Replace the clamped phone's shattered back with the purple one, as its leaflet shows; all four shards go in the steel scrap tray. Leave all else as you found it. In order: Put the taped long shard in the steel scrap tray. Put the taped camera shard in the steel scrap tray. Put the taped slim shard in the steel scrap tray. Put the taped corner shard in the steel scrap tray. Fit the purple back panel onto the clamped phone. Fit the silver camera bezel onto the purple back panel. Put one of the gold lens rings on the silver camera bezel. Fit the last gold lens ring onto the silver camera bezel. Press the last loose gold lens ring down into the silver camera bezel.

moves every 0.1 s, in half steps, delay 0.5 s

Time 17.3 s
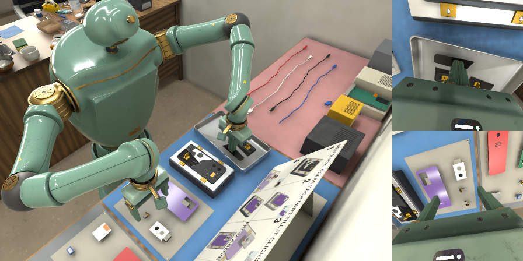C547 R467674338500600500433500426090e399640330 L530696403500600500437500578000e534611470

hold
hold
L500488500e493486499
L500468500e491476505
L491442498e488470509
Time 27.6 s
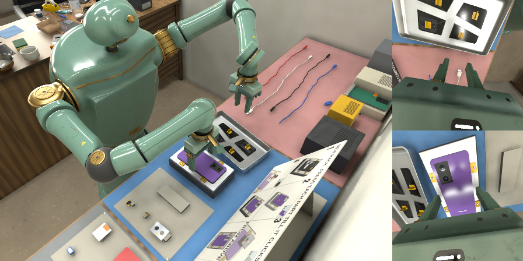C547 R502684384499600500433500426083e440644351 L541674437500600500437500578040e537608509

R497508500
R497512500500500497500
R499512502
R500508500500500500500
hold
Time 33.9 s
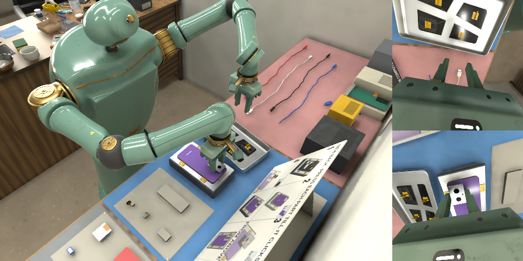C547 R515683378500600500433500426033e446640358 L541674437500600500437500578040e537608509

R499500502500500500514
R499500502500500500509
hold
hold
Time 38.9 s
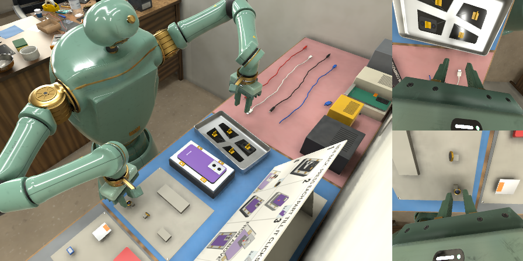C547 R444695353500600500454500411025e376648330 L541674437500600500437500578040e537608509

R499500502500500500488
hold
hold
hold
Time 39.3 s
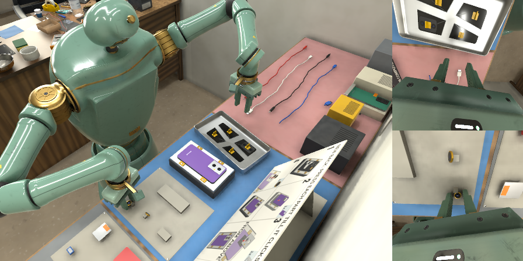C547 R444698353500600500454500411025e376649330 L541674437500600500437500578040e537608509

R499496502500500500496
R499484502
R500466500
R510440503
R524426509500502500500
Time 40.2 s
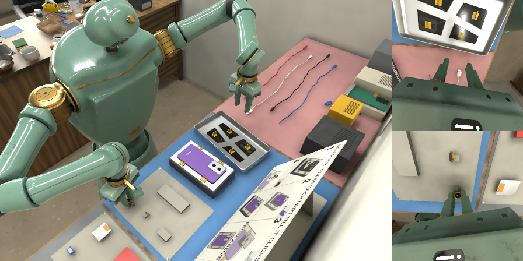C547 R446689354500600500454500411016e377646330 L541674437500600500437500578040e537608509

R600498535500512500500
R600500535500514497500
R602500535500514497500
R601500533500514497500
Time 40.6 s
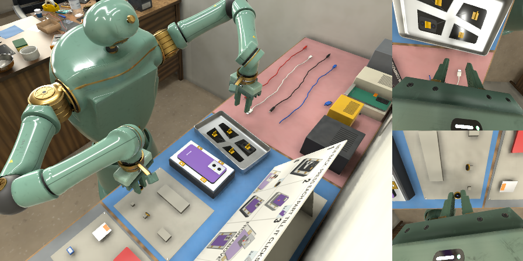C547 R461682359499600500448500414016e397642330 L541674437500600500437500578040e537608509

R602500535500512497500
R601502533498510499500
R597502532498508499500
R589502529498504496500
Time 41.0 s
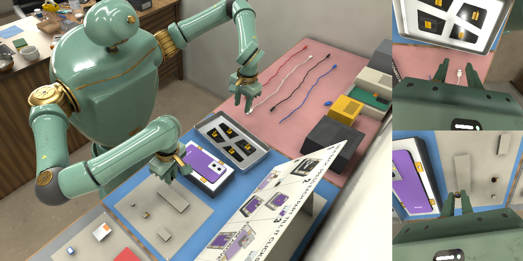C547 R484681366499600501440500420016e420642337 L541674437500600500437500578040e537608509

R565504521498502496500
R543508513
R521506506
hold
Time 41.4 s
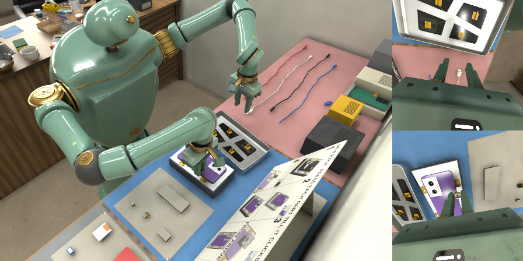C547 R506682374498600501434499425016e440639351 L541674437500600500437500578040e537608509

hold
hold
hold
hold
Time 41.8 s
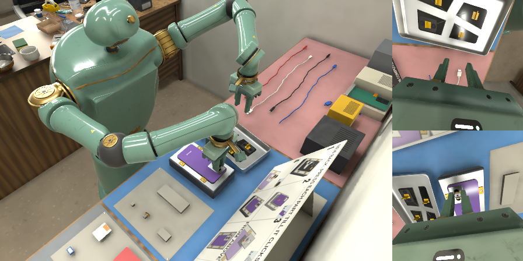C547 R517683377499600500433499426016e448638360 L541674437500600500437500578040e537608509

R500504500
R501510498
R501512498
R498508499
hold
R499500502
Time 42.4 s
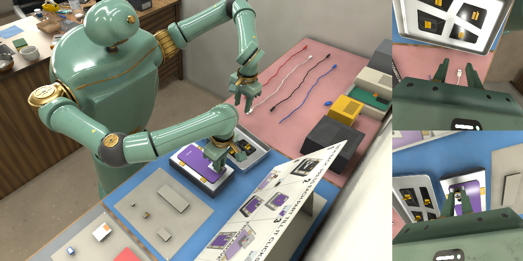C547 R517683377500600500433500426016e447639360 L541674437500600500437500578040e537608509

hold
hold
R498498499500500500515
R500498500500500500510
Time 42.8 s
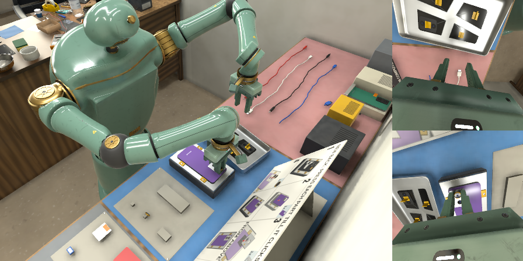C547 R517685376500600500433500426016e447640360 L541674437500600500437500578040e537608509

hold
R499500502
hold
hold
hold
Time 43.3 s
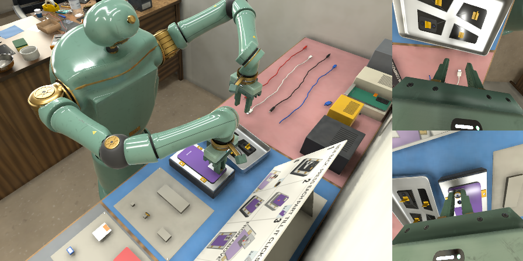C547 R517685376500600500433500426031e448640360 L541674437500600500437500578040e537608509

hold
R497496500
R489484494
R477474487500498500500
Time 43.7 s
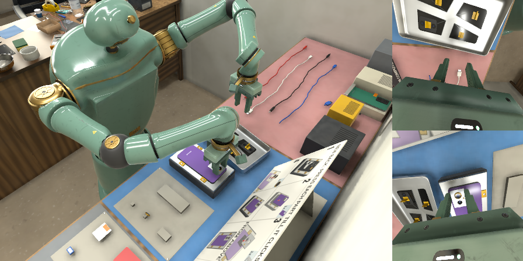C547 R517685377500600500433500426026e448640360 L541674437500600500437500578040e537608509

R449478471500484500500e459498452
R425488456500466500500
R414496448500446500500
R414500448500432500500
R417502453502428501500
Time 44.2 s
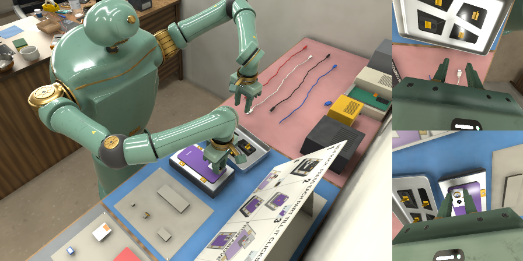C547 R516683376500600500433500426026e445638357 L541674437499600500437500578040e537608509

R423502455500428503500
R425502456499428502500
R425502456499426502500
R420502453500426503500
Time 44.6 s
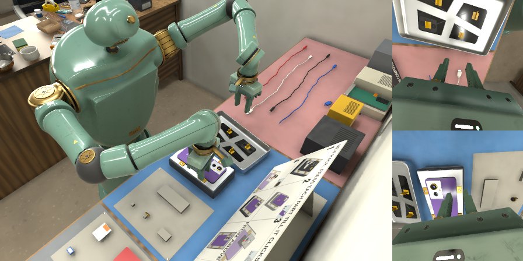C547 R499681366501600500460500408026e429638342 L541674437499600500437500578040e537608509

R415506449500428503500
R420520453500442500500
R428536459500456500500
R454544474499476502500
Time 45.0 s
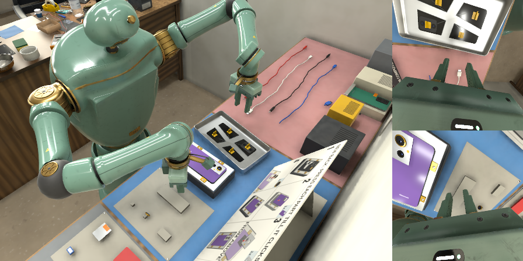C547 R482682356501600500514500401026e411636334 L541674437499600500437500578040e537608509

R483540489
R497524498
hold
hold
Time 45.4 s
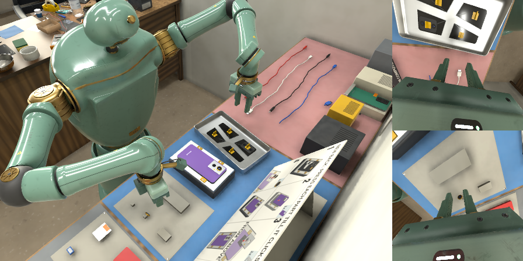C547 R465685346501600500559500419026e392636330 L541674437499600500437500578040e537608509

hold
R499510502
R498520503502500501500
R499520502
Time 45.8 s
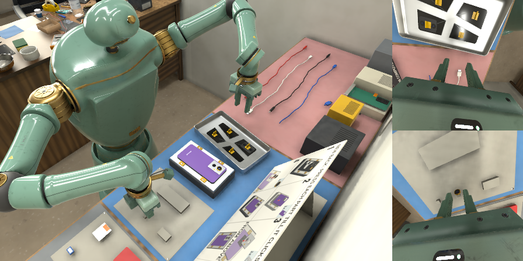C547 R461693343500600500564500423026e390639329 L541674437499600500437500578040e537608509

R499516502
hold
hold
R500498500
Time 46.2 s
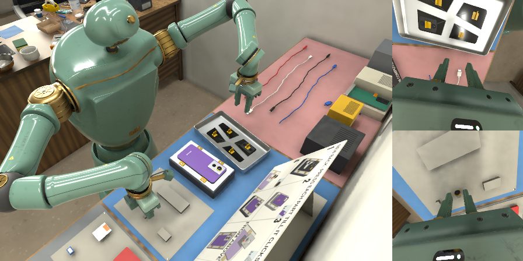C547 R461695344500600500564500423026e390640329 L541674437500600500437500578040e537608509

hold
R500500500500500500487
R499498502
R499498502
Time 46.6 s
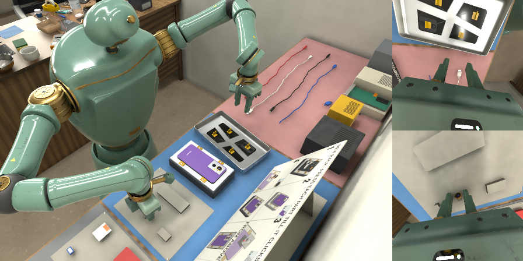C547 R461697344499600501564501423026e390641329 L541674437500600500437500578040e537608509

hold
R500498503498500499496
R509498512
R518496519e519508502
R515502517
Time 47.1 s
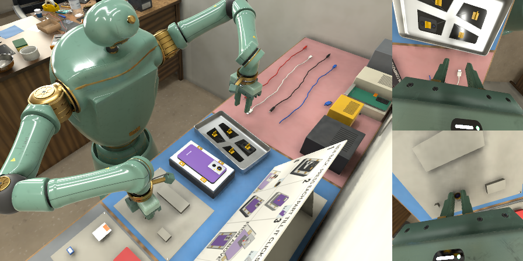C547 R461697344499600501564501423016e390641329 L541674437500600500437500578040e537608509

R507510511
R503508505501500498500
hold
hold
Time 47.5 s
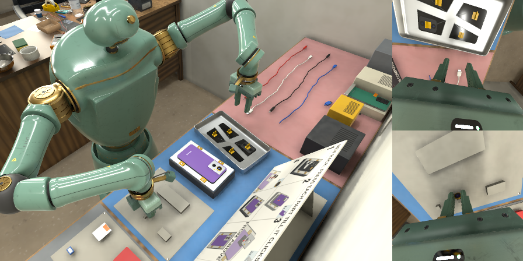C547 R463697346500600500564500423016e392641330 L541674437500600500437500578040e537608509

hold
R499506502500498500515
R499506502500498500510
hold
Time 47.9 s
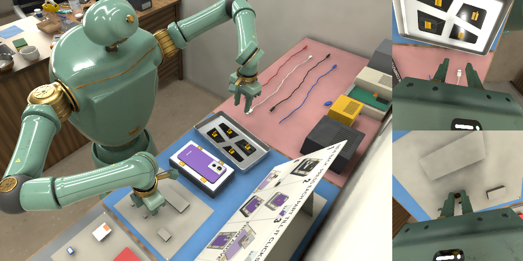C547 R464697347500600500564500423016e393642330 L541674437500600500438500578040e537608509

R499498502
R497498500
R492500494
R489500489
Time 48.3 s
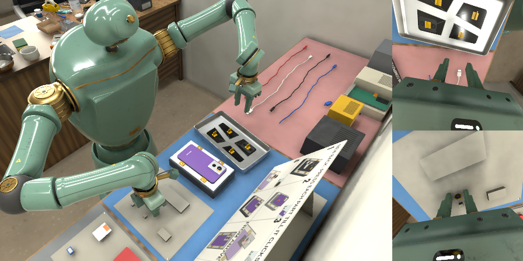C547 R464698347500600500564500423026e394643330 L541674437500600500437500578040e537608509

R492500491
hold
hold
R499498502500500500487
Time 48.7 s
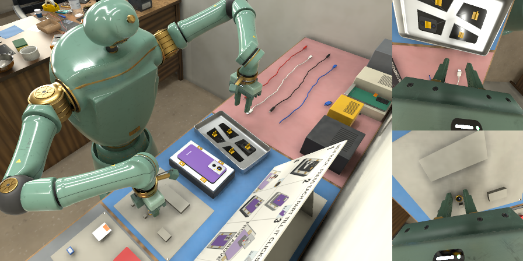C547 R463698347500600500564500423026e393643330 L541674437500600500437500578040e537608509

hold
hold
hold
R500496500
R500482500500500500496
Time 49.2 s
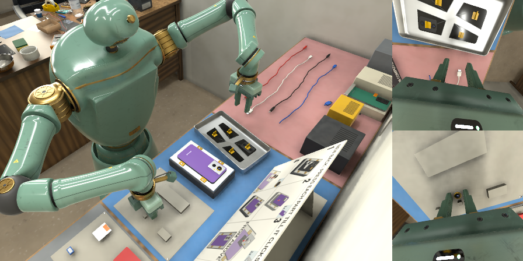C547 R462698345500600500564500423026e392643329 L541674437500600500437500578040e537608509

R500462503500504500500
R510438510500516500500
R524422519500530500500
R548440535502550501500
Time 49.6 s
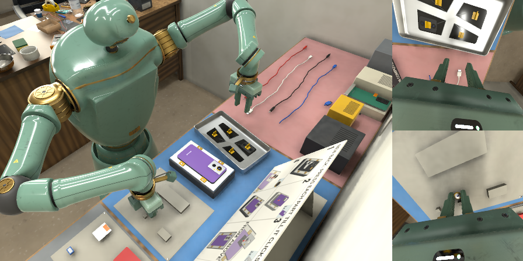C547 R462698345500600500564500423016e392643329 L541674437500600500437500578040e537608509

R572466551502566501500
R578488556500574500500
R575496554498576499500
R569500551501574498500
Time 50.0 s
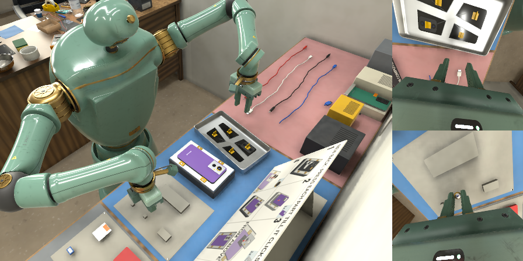C547 R465686347501600500554500416016e395637330 L541674437500600500437500578040e537608509

R569500551501572498500
R576500555498574499500
R581500559498570499500
R583500560501558498500e585516564
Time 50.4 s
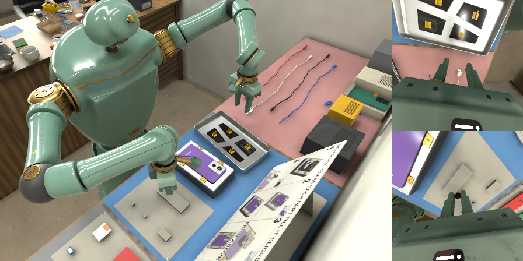C547 R483681360499600500496500400016e414636335 L541674437500600500437500578040e537608509

R578502556500542497500
R561506542498524499500
R541508529
R520506513500500497500
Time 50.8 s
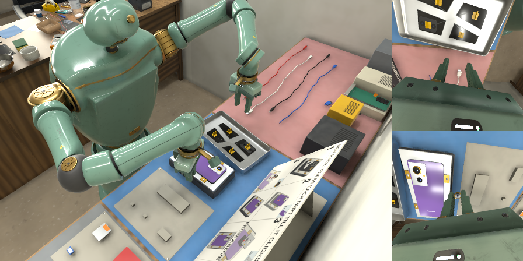C547 R501681372499600501445500417016e432639345 L541674437500600500437500578040e537608509

hold
hold
hold
R497504500
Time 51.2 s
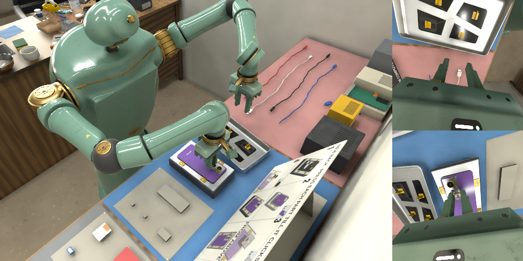C547 R512682380499600500432499426016e445640357 L541674437500600500437500578040e537608509

R497512500
R498512499
R498508499
hold
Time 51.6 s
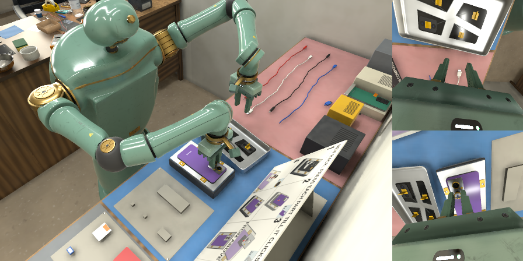C547 R513683380500600500433500426016e446640357 L541674437500600500437500578040e537608509

hold
hold
R499500502500500500515
R499500502500500500509
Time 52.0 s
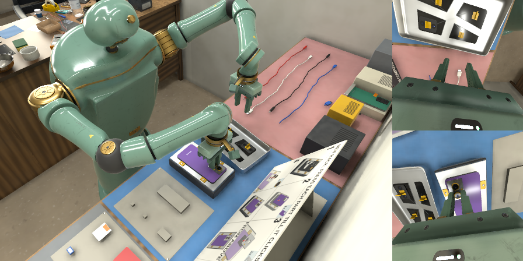C547 R513685380500600500433500426016e445642357 L541674437500600500437500578040e537608509

hold
hold
R500494500
R500484500
R499482502
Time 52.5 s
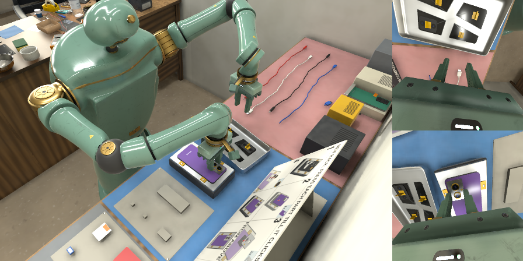C547 R513685380500600500433500426025e445642357 L541674437500600500437500578040e537608509

hold
hold
R500498500
hold
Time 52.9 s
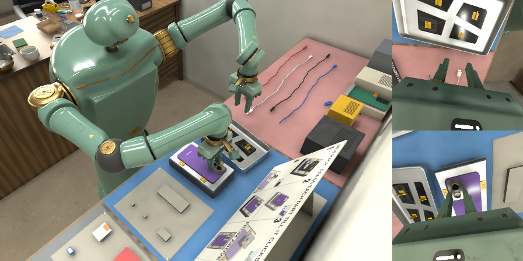C547 R513684380500600500433500426025e445641357 L541674437500600500437500578040e537608509

R497498500500500500475
hold
hold
hold
R500502500
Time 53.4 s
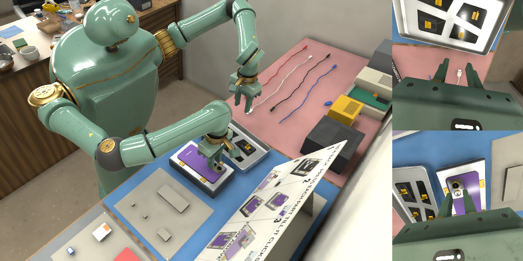C547 R513683380500600500433500426025e445640357 L541674437500600500437500578040e537608509

R499506502
R499508502
R500510500
R500508500
